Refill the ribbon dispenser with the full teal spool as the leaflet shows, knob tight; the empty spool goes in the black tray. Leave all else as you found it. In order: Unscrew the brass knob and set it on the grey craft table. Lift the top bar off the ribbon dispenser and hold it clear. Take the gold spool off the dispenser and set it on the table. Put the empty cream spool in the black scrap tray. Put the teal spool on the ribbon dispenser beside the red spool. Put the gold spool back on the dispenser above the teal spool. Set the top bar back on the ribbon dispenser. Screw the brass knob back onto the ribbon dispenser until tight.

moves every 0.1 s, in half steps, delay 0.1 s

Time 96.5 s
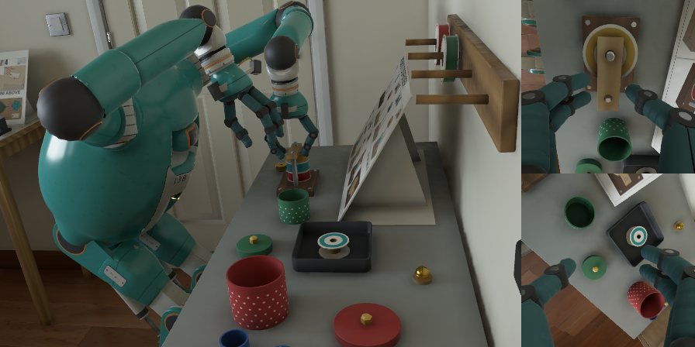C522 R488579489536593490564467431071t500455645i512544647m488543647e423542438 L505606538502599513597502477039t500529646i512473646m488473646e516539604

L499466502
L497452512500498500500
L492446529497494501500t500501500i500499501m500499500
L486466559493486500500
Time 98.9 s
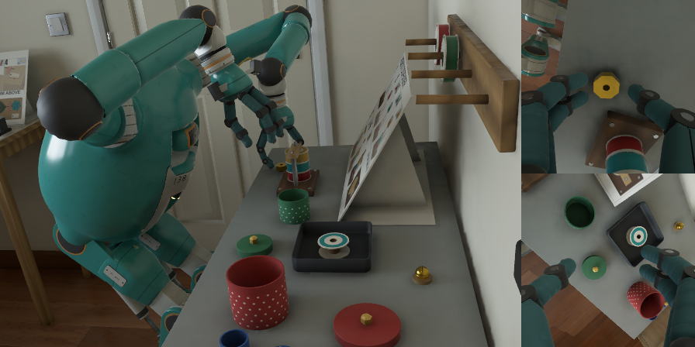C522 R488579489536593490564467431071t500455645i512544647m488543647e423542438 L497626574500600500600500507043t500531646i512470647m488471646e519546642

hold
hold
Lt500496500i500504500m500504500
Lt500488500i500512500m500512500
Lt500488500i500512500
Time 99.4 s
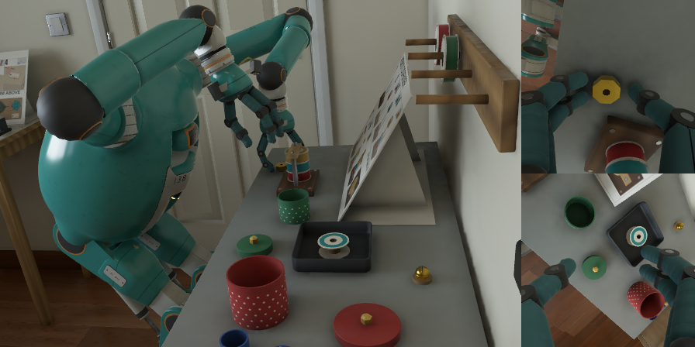C522 R488579489536593490564467431071t500455645i512544647m488543647e423542438 L497627574500600500600500507039t500529646i512472647m488472646e519547642

Lt500497499i500503499m500502499
Lt500494497i500505498m500505498
Lt500488495i500508497m500509497
Lt500486495i500510497m500511497
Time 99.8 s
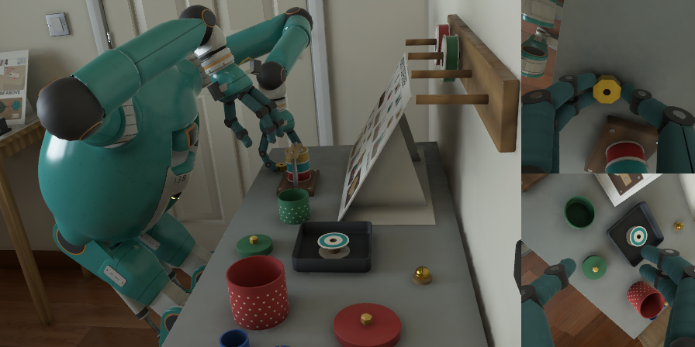C522 R488579489536593490564467431071t500455645i512544647m488543647e423542438 L497627574500600500600500507024t500521645i512480646m488479646e519547642

hold
Li500510497m500510497
Lt500488496
hold
L500496500
L500484500
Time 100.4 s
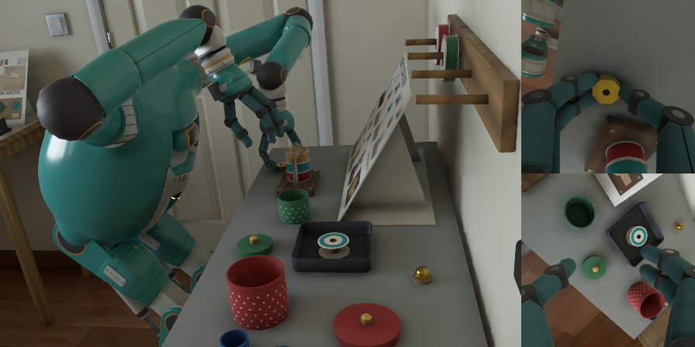C522 R488579489536593490564467431071t500455645i512544647m488543647e423542438 L497627574500600500600500507022t500519644i512481646m488480646e519547642

L500468500
L499450497
L502436494e486460500
L505430486
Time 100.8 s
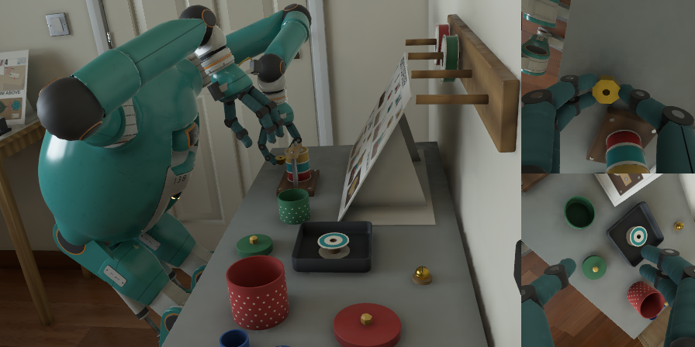C522 R488579490536593490564467431071t500455645i512544647m488543647e423542438 L497619573500600500600500507022t500519644i512481646m488480646e517541644

L508432481502496501500
L510440475500486500500
L512448469500474500500
L516454463499468502500
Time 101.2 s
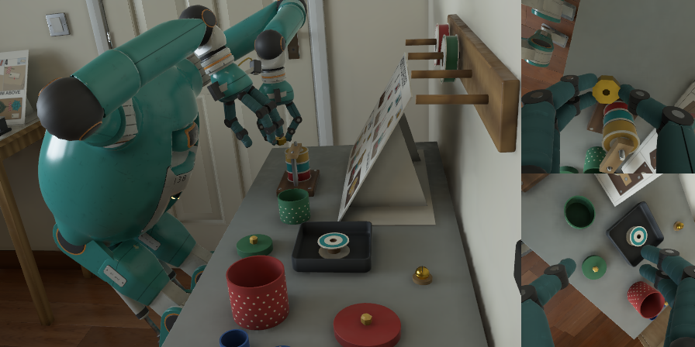C522 R488579489536593489564467431071t500455645i512544647m488543647e423542438 L499605569500600500599500515022t500519644i512481646m488480646e516534640

L518458456499466502500
L521464451497466501500
L522468447498466499500
L522472447500464500500
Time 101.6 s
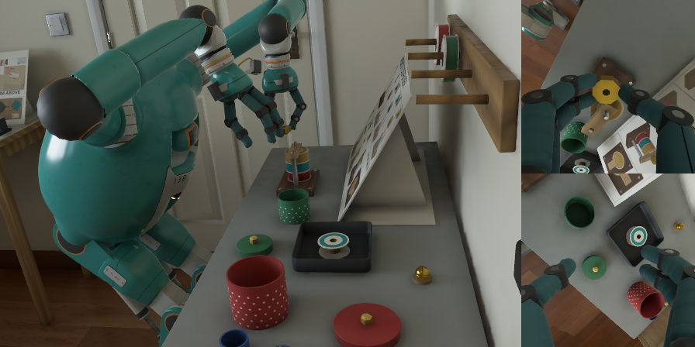C522 R488579489536593489564467431071t500455645i512544647m488543647e423542438 L503596559500600499592501539022t500519645i512481646m488480646e515531632

L521476449497466501500
L516496460497476501500
L510516475500484500500
L505528489500492500500
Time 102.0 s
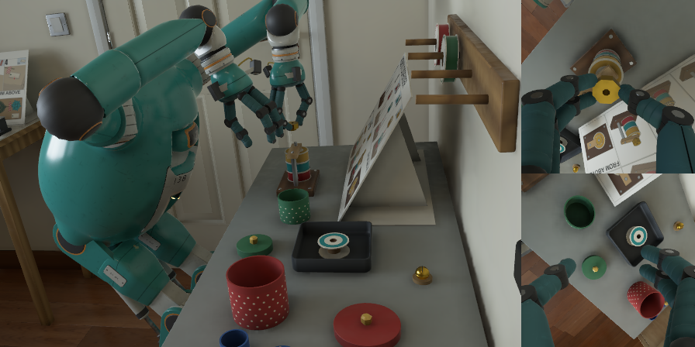C522 R488579489536593489564467431071t500455645i512544647m488543647e423542438 L507594549500600498581501558022t500519644i512481646m488480646e515530624

L502528497
L502518501
hold
L500500500
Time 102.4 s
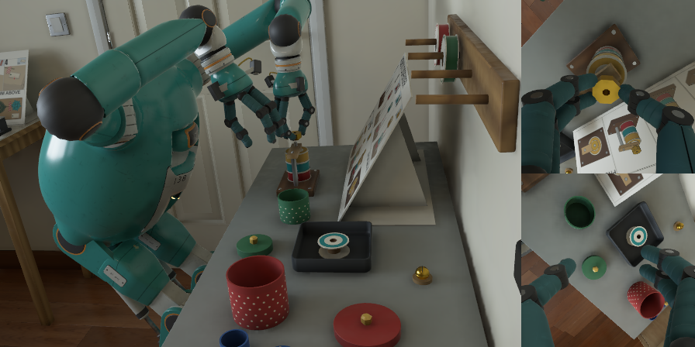C522 R488579490536593490564467431071t500455645i512544647m488543647e423542438 L508598548500600498580501560022t500519644i512481646m488480646e516532624

Le497494501
hold
hold
L497502501498500499500
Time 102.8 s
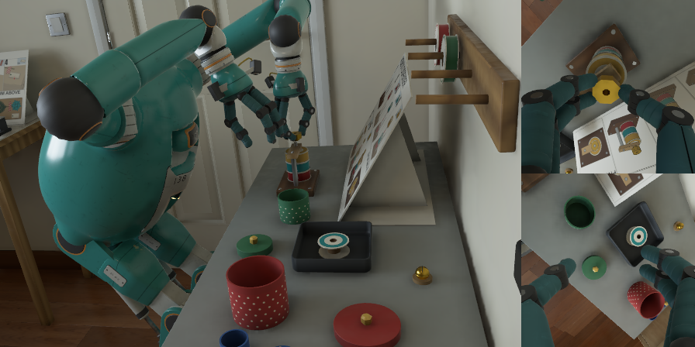C522 R488579489536593490564467431071t500455645i512544647m488543647e423542438 L508598548500600498580501560022t500519644i512481646m488480646e515531624

L497506501
L500508500498500499500
L500510500
L500506500
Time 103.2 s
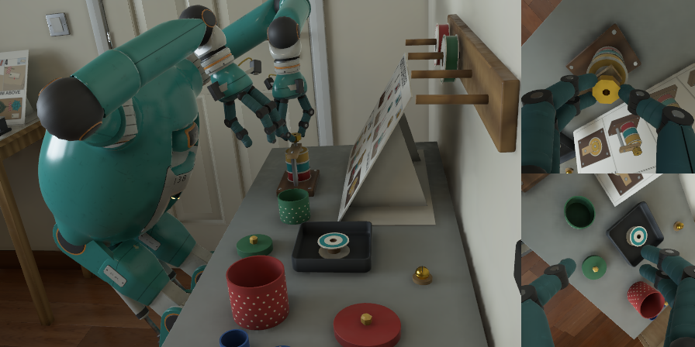C522 R488579489536593490564467431071t500455645i512544647m488543647e423542438 L507600548501600497580501560022t500519644i512481646m488480646e516532624

hold
hold
L500504500
L500508500
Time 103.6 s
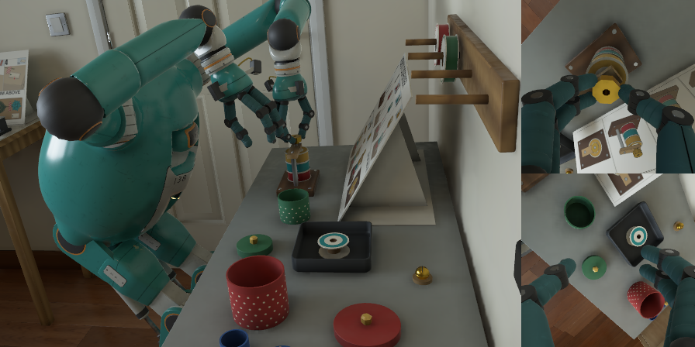C522 R488579489536593490564467431071t500455645i512544647m488543647e423542438 L507601548501600497580501560022t500519644i512481646m488480646e516532624

hold
hold
L500502500500526500500t500485494i500512496m500513496
L501502498500556500500t500481492i500516495m500517494
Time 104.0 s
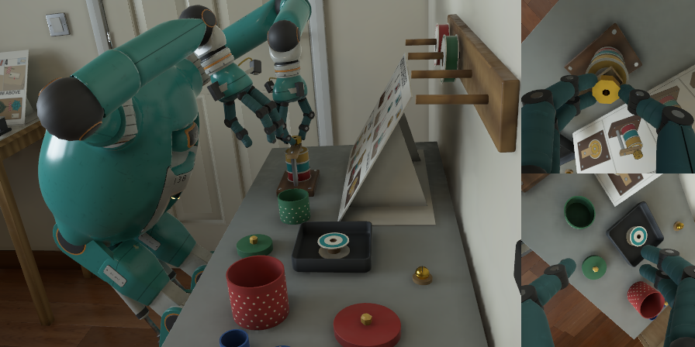C522 R488579489536593490564467431071t500455645i512544647m488543647e423542438 L507601548501600497584501554021t500519644i512481646m488480646e516533624

L501502498501582498500t500480491i500516494
L501502498499598497500t500479491i500516494m500517494e507518500
L501502498498606499500
L500502500500606500500
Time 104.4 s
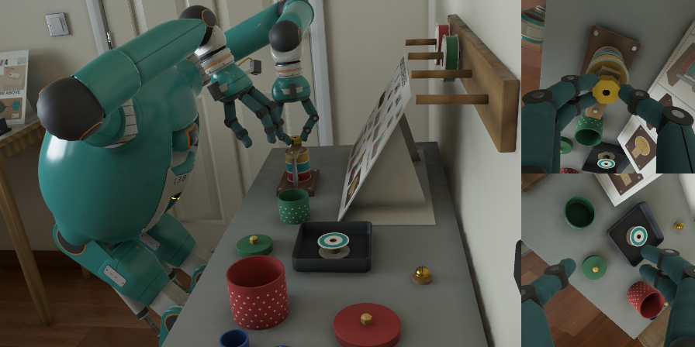C522 R488579489536593490564467431071t500455645i512544647m488543647e423542438 L507601548499600497599501488021t500519644i512481646m488481646e518537624

L498502499501606498500
L498502499501608498500e506516492
L497502501501608498500
L497502501499608497500
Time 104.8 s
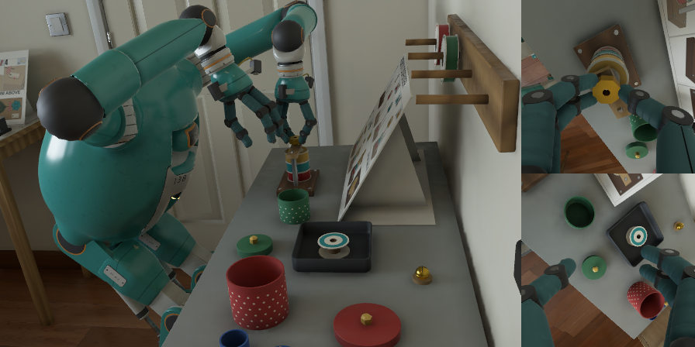C522 R488579489536593490564467431071t500455645i512544647m488543647e423542438 L507601547497600499561501420021t500519644i512481645m488481646e519541622

L497502501500608500500
L497502501500608500500
L496502502501608498500e503512492
L498502503499608497500
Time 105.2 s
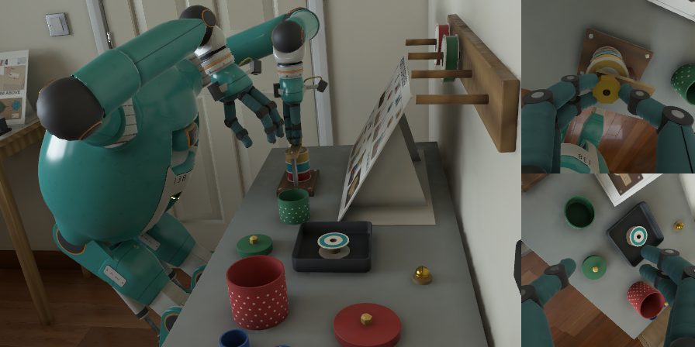C522 R488579489536593490564467431071t500455645i512544647m488543647e423542438 L507601547497600501485501401021t500519645i512481645m488482646e521545621

L498502503501608498500
L498500503501606498500
L498502506500606500500
L498502506500608500500e502508501
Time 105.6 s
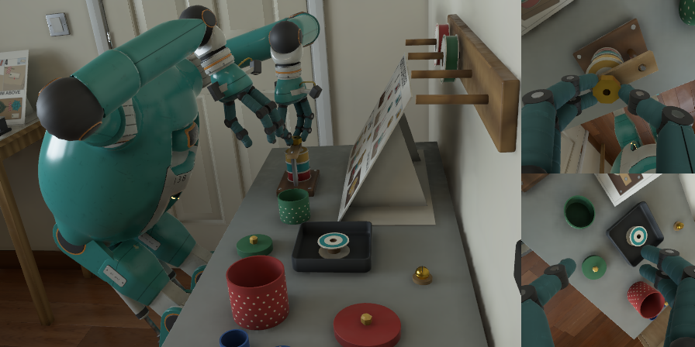C522 R488579489536593490564467431071t500455645i512544647m488543647e423542438 L506601547499600503419501442021t500519645i512481645m488482646e521549620

L498500506501608498500
L500500507501608498500
L501502506501608498500
L501502506501608498500
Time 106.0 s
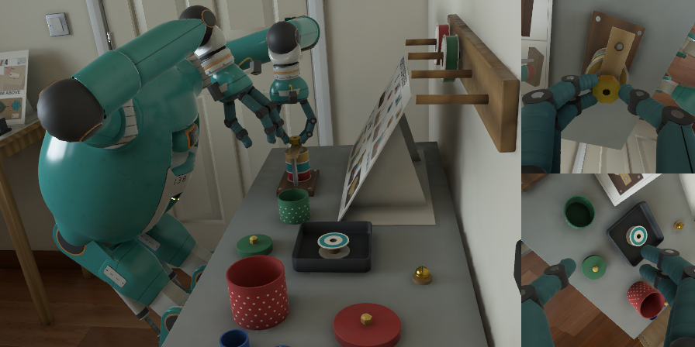C522 R488579489536593490564467431071t500455645i512544647m488543647e423543438 L506601548501600503402501519020t500519644i512481646m488482646e522551619

L503500507501606498500e503510507
L503500507501606498500
L503500507501608498500
L504500505501604498500
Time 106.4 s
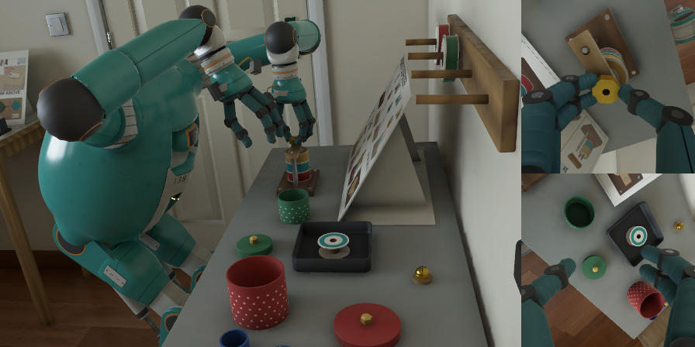C522 R488579489536593490564467431071t500455645i512544647m488543647e423543438 L506601548503600501445501584020t500518644i512481646m488481646e522554620

L504500505501590498500t500480491i500517494e502504508
L504500505500570500500
L503500502500538500500
L503500502500512500500m500518493
